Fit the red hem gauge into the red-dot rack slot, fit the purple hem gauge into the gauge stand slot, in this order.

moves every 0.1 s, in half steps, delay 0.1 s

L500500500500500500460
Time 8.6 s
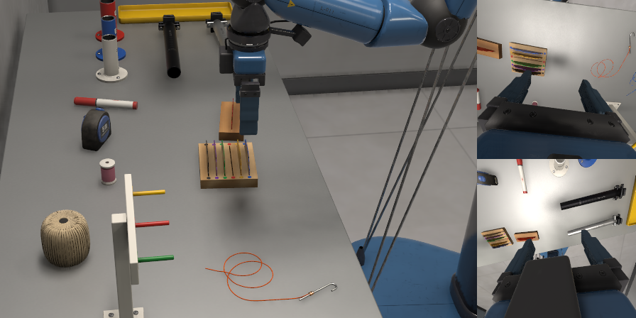C534 R477644649500600500493500600094e553610659 L513666540500600500507500400094e589626554

L499502514503490497460
L498506535506476495460
L497510549509470492500
L498512554511466491500
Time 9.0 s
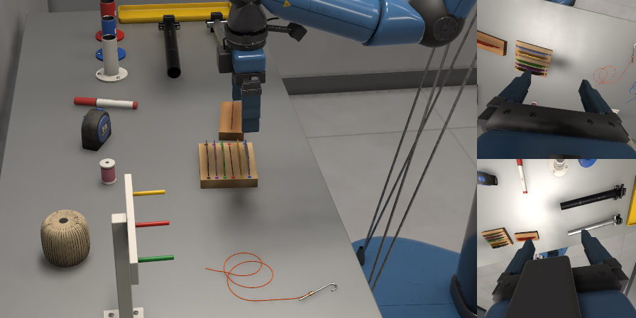C534 R477644649500600500493500600094e553610659 L512667545503600503518503402087e588625555

L497510555511466491460
L497510555511466491460
L495510554511466491465
L497510552511466491500
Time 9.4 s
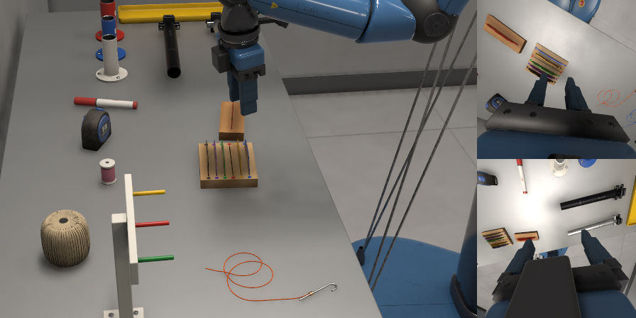C534 R477644649500600500493500600094e553610659 L512670558508599512544508410029e586625556

L497510552511466491500
L495510554511466491500
L495510554511466491500
L495510554511466491500
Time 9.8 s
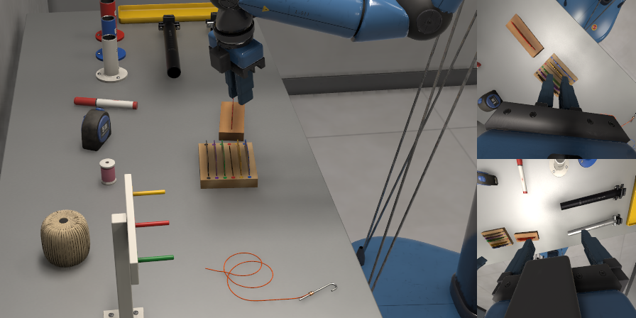C534 R477644649500600500493500600094e553610659 L511672569510597522566510426016e584624558

L495510554511466491500
L495510554511466491500
L494510552511466491500
L494510552511466491500
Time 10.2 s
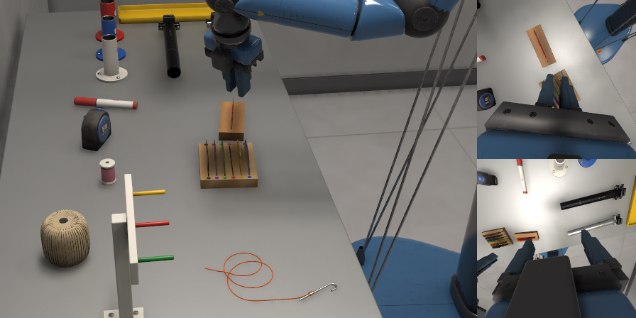C534 R477644649500600500493500600094e553610659 L509675581510594532584509446016e583624560

L494508552509466492500
L494510552509466492500
L493512553511466491500
L493512553511466491500
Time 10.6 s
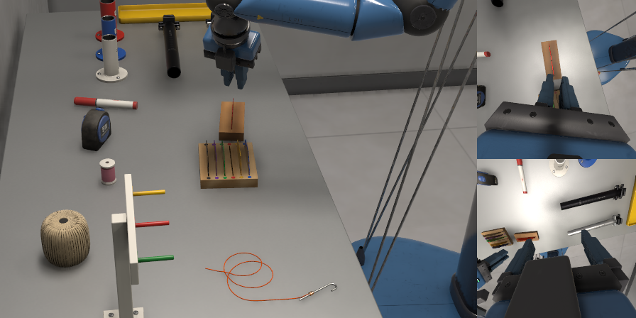C534 R477644649500600500493500600094e553610659 L508677593507591541595506471016e583624562

L494522552509466492500
L494540549510468494500
L495554538509476495500
L497560518505488496500
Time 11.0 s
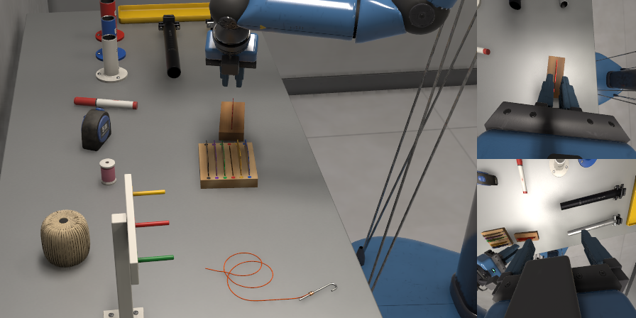C534 R477644649500600500493500600094e553610659 L507684604502587549600501495016e584624564

L500546506502496499500
L500522500
hold
hold
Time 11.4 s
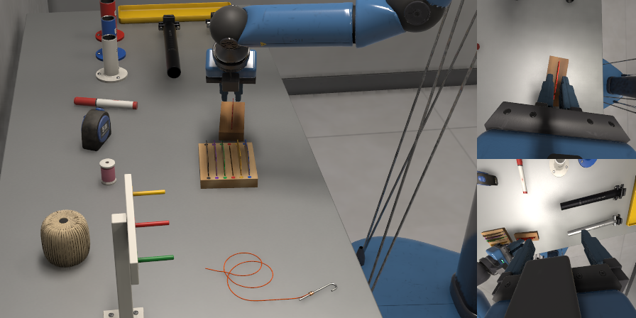C534 R477644649500600500493500600094e553610659 L506692606501587550600499498016e583623564

hold
hold
L503510500
L506522500
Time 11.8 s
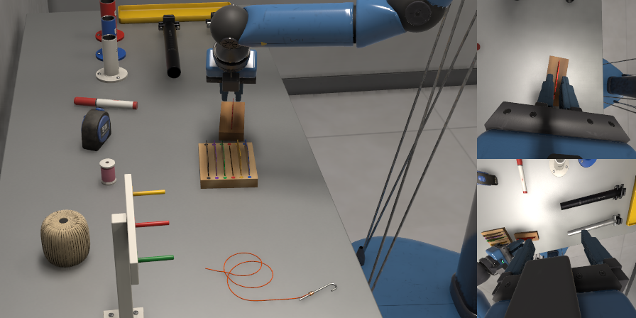C534 R477644649500600500493500600094e553610659 L506692605501587550600500498016e583623564

L504526499
L502522499
L500522500
L500520500
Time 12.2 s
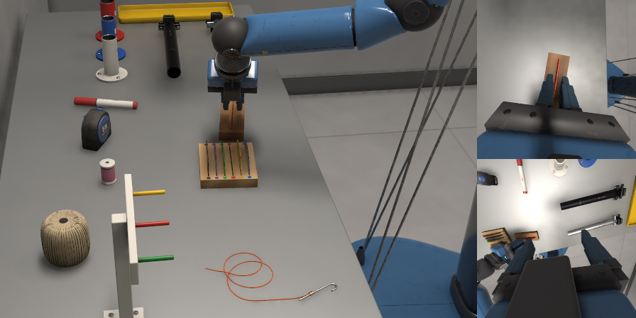C534 R477644649500600500493500600094e553610659 L507698605501587550600500498016e582623565

L500512500
L500506500
hold
hold
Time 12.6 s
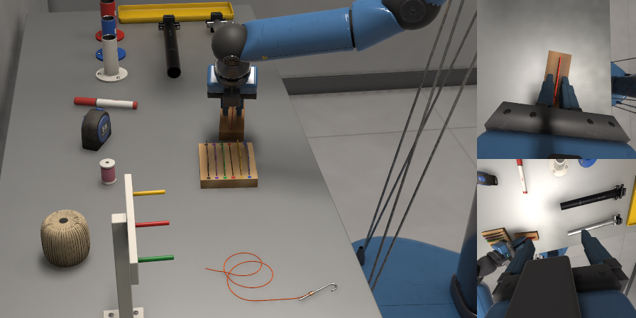C534 R477644649500600500493500600094e553610659 L507701605501587550600500498016e581622565

L500500500500500500484
hold
hold
hold
hold
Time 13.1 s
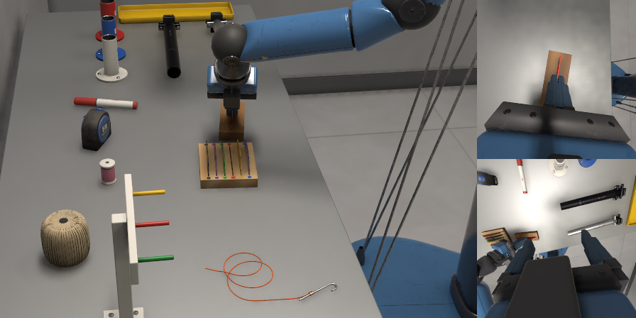C534 R477644649500600500493500600094e553610659 L507701605501587550600500498001e580622565

hold
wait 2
L500484500
L502466499
L502446493
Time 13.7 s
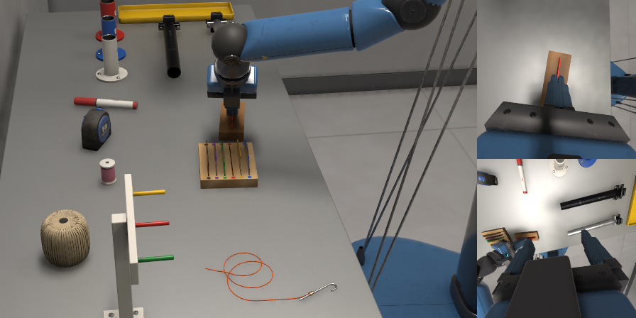C534 R477644649500600500493500600094e553610659 L507699605501587550600500498000e581622565

L500436482500498500500
L500452450500496500500
L501476421500494500500
L501492405500494500500
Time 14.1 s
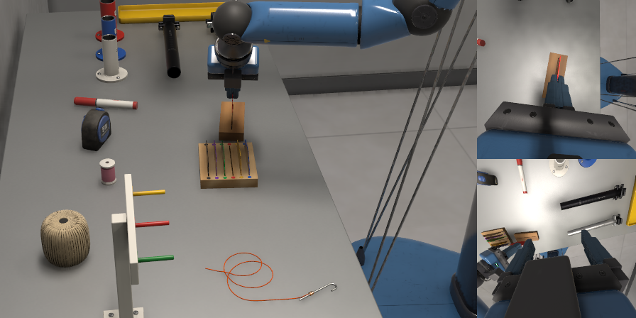C534 R477644650500600500493500600094e553610659 L507688600500587550600500500000e585624562

L499498402500494500500
L500502401500494500500
L501504405500494500500
L501512421499494498500
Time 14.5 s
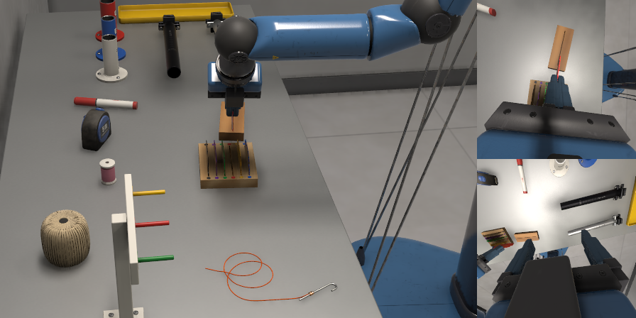C534 R477644649500600500493500600094e553610659 L507687579497586550600500505000e587625556

L500518438499496498500
L499512464
L501504489
hold
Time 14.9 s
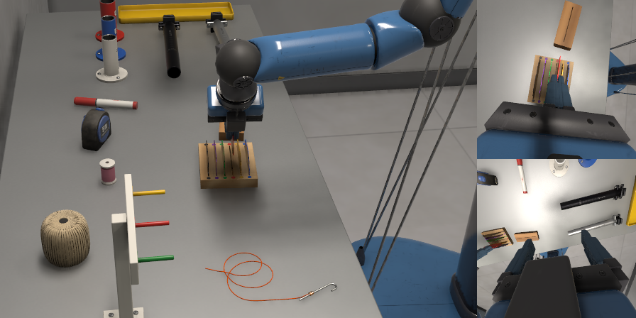C534 R477644649500600500493500600094e553610659 L507690565496586550600500508000e586624552

hold
hold
hold
L500502500
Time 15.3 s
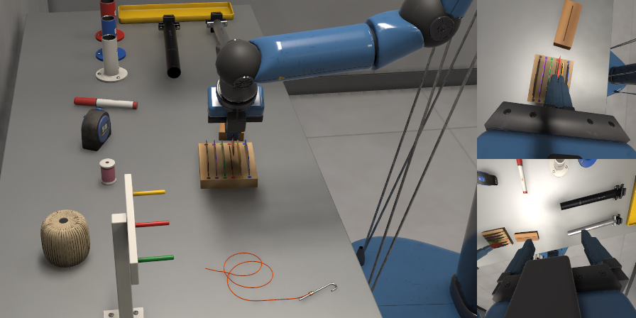C534 R477644649500600500493500600094e553610659 L507690565496587550600500508000e586624552

L499506498
L497508500
L500508500
L500508500
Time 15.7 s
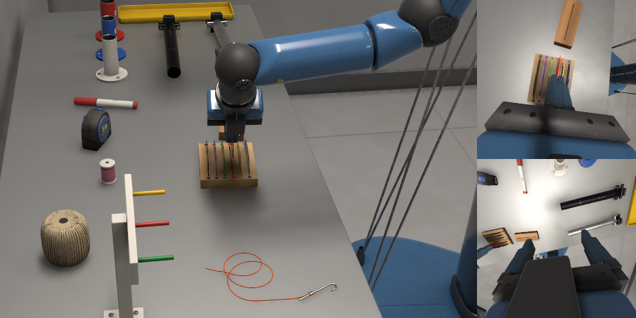C534 R477644649500600500493500600094e553610659 L507691565496587550600500508000e585624552

L500510500
L500510500
L500510500
L500510500
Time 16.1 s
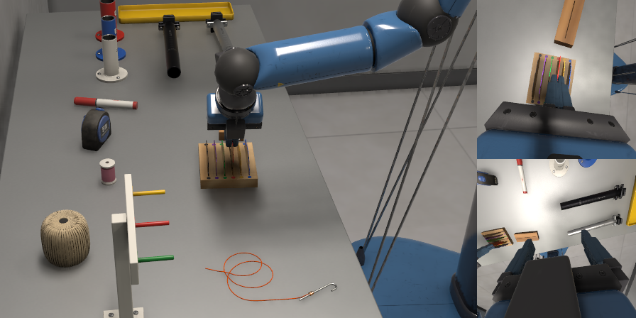C534 R477644649500600500493500600094e553610659 L507694565496587550600500508000e585624552

L500508500
L500508500
L500508500
L500510500
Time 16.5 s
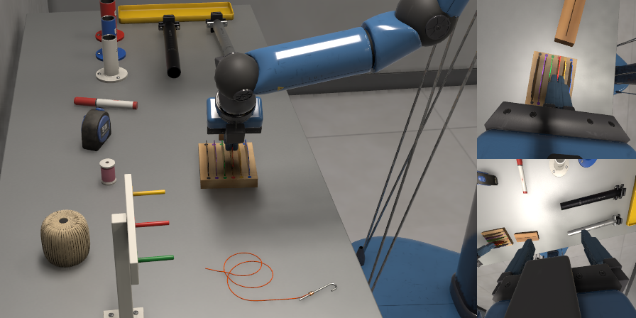C534 R477644649500600500493500600094e553610659 L507696565496587550600500508000e584624552

L500510500
L502510499
L503508500
L500508500
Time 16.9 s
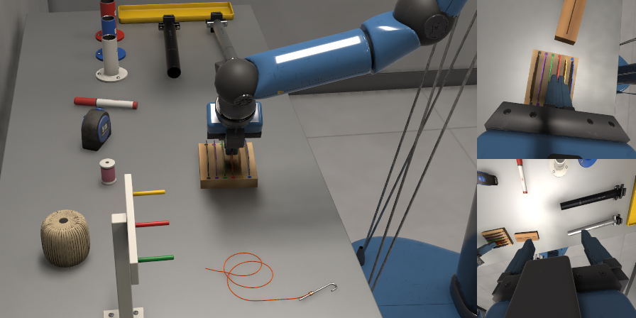C534 R477644649500600500493500600094e553610659 L507698565496587550600500508000e583623552

L500510500
L500510500
L501510502
L500506500
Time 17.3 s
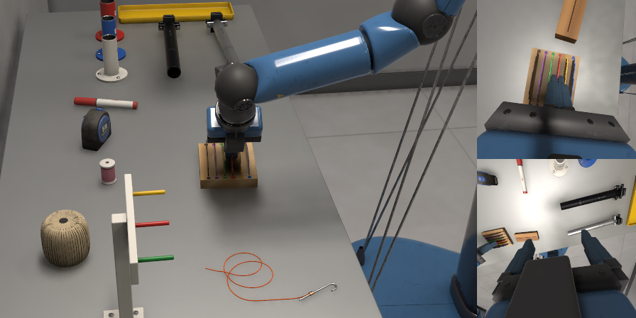C534 R477644649500600500493500600094e553610659 L507700565496587550600500508000e583623552

L500502500
hold
hold
hold
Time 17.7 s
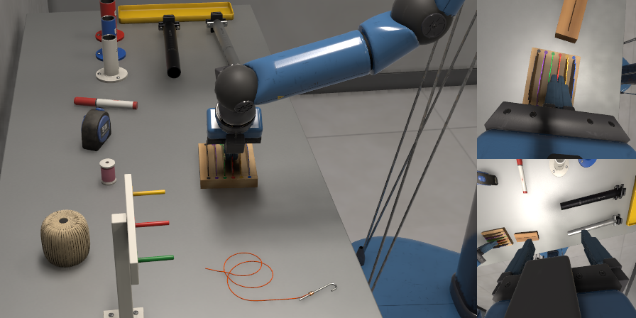C534 R477644649500600500493500600094e553610659 L507701565496587550600500508000e582623552

hold
hold
L500502500500500500510
L500502500500500500507
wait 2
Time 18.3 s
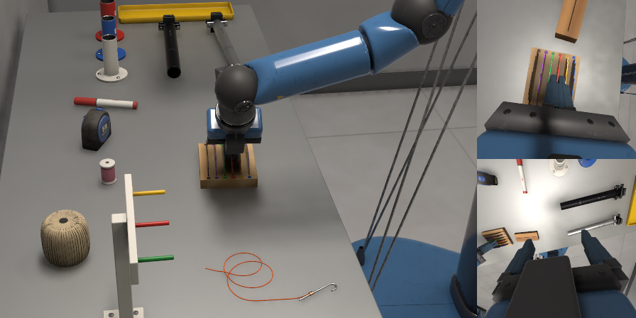C534 R477644649500600500493500600094e553610659 L507701565496587550600500508010e582623552

hold
hold
L502496499
L502486499
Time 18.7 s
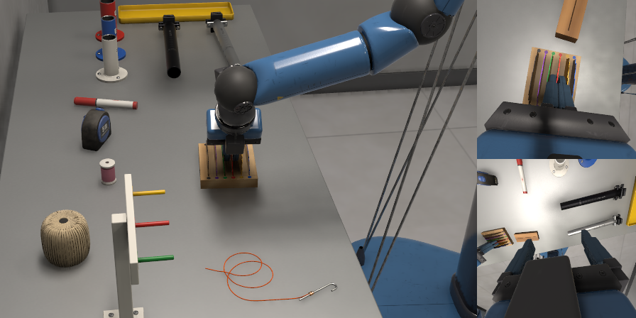C534 R477644649500600500493500600094e553610659 L507701565496587550600500508005e582623552

L501476502
L501470502
L500468500
L490472498
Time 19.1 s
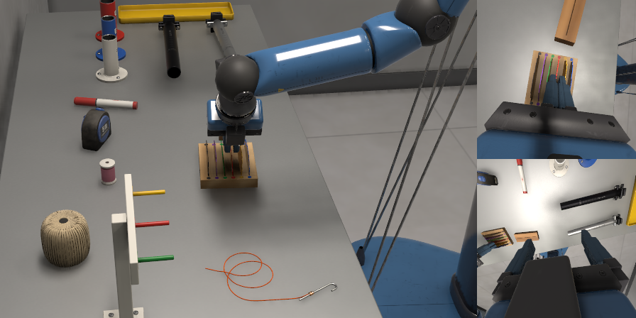C534 R477644649500600500493500600094e553610659 L507696565496587550600500508005e584624552

L477478498
L467490499
L465504498
L475506498
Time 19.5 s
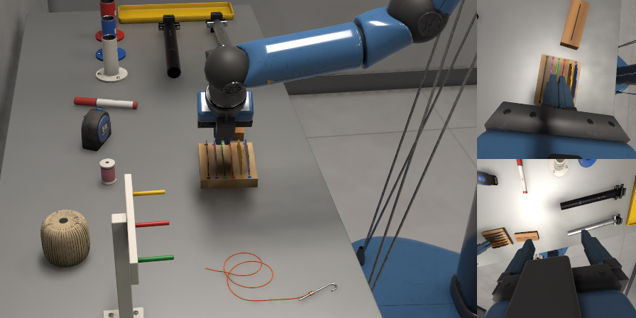C534 R477644649500600500493500600094e553610659 L501692565496587550600500508005e581622551

hold
hold
hold
hold
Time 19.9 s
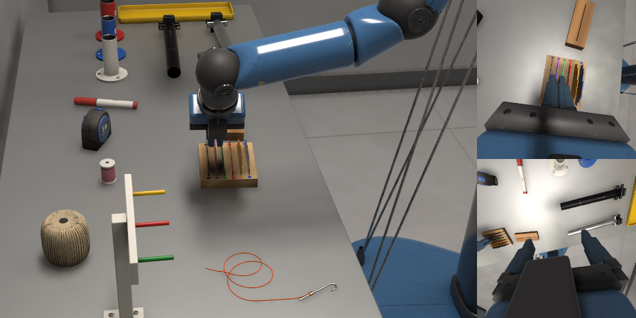C534 R477644649500600500493500600094e553610659 L499693564496586550600500508005e577620551

L500500500500500503500
L499502498499500514500
L499504498498500525500
L501504502499500533500
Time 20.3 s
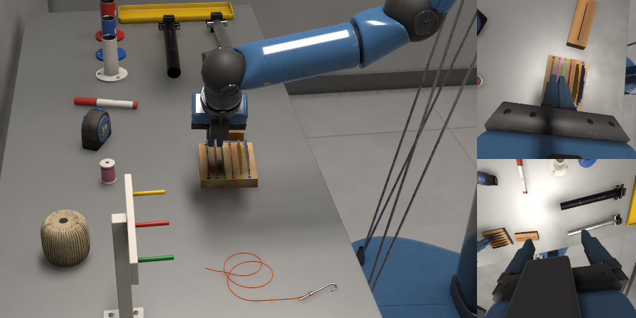C534 R477644649500600500493500600094e553610659 L499693564490586549599507508005e579621551

L501502502497500534500
L502504499497498521500
L500508500
L500508500501500502500
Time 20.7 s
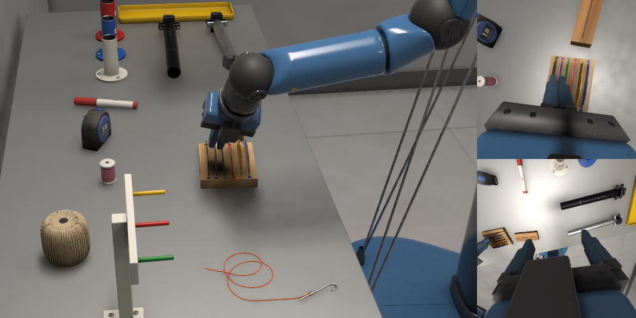C534 R478644649500600500493500600094e553610659 L499694564474584548596526508005e590626553

hold
R500500500 L503502500
hold
L504502502501500492500
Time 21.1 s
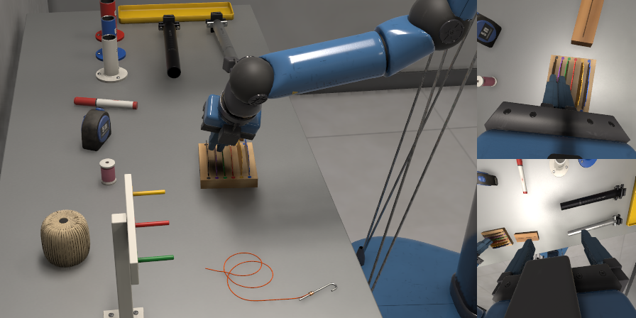C534 R477644649500600500493500600094e553610659 L499695564474584548596526508005e590626553

L503504500501500483500
L497506500500500479500
L497508500502500477500
L499508498502500477500
